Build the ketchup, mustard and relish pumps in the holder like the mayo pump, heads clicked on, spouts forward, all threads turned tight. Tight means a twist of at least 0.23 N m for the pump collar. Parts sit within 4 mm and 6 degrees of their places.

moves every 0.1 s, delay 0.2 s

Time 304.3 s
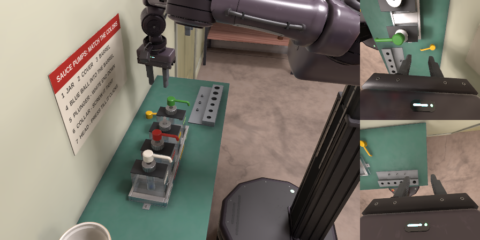C539 R509614529500600500522500597051e578522549 L482629454503600508404500529041e507539382

L490519511503465501500e500518511
L490520511502464501500
L490521511502465502500
L491522510502467502500
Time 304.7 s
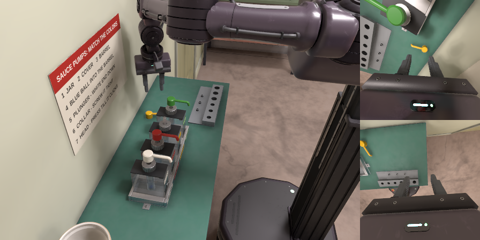C539 R509614529500600500522500597051e578521549 L476639460496599511405500468041e506550387

L491521509503469502500
L493523507502473502500
L494526506501478501500
L496526504501484501500
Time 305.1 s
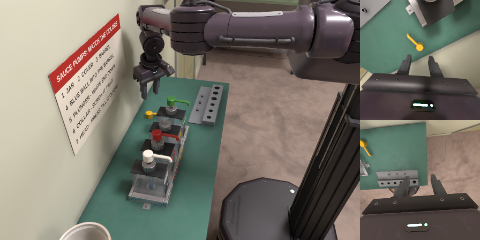C539 R509614529500600500522500597051e578521549 L472648465489599511428500431041e507557392

L498523502501489501500
L499517500501494501500
L500510499500497501500
L501504499
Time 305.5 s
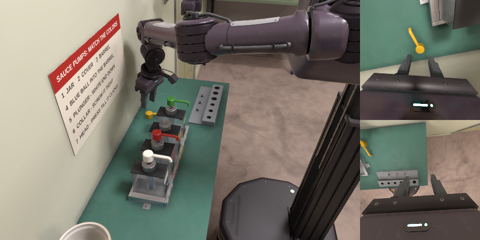C539 R509614529500600500522500597051e578521549 L470660468485599509450500413041e511566399

L501501499
hold
hold
L502504499
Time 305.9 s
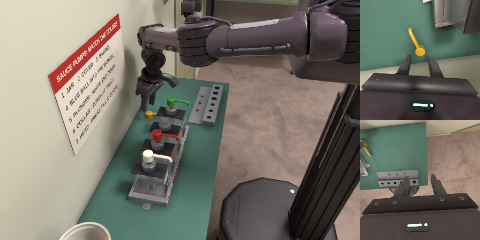C539 R509614529500600500522500597051e578521549 L470662467485598508451499413041e511567399

L502510499
L502515499
L501517499
L501515499
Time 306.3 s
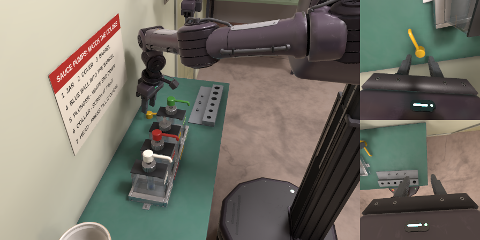C539 R509614529500600500522500597051e578521549 L470665467485598508451500413041e512569400

L501510498
hold
L501500498
hold
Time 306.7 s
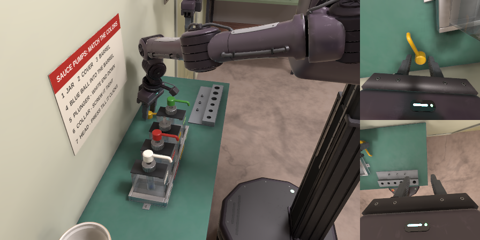C539 R509614529500600500522500597051e578521549 L470671468485599508451499413041e513572402

hold
L501499499501500500460
hold
hold
hold
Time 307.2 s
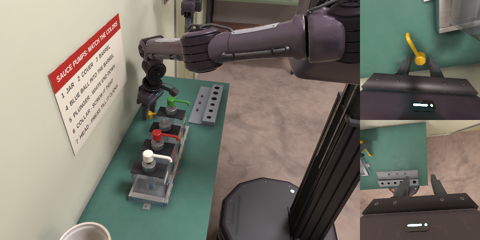C539 R509614529500600500522500597051e578521549 L470672468485598509451500413041e513572402

hold
hold
hold
hold
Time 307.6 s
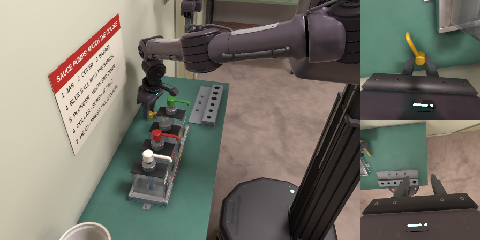C539 R509614529500600500522500597051e578521549 L470672468485598509451500413026e513572402

L502496498
L502490498
L501482497
L501474496500501500500
L503465494
